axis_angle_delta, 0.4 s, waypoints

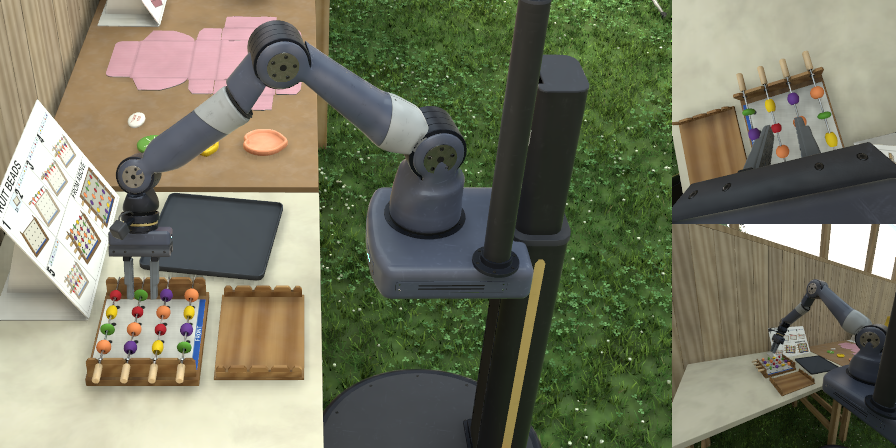R 607 201 142, 1 42 -91, 100 -1 0, 32. Base. Camera 316 1633 1376, -4 -80 -60, -100 3 2

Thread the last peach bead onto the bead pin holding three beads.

position: -3.1 -6.6 3.5; rotation: -0.13 0.83 0.54 0.2
base: 0.0 0.0 0.0
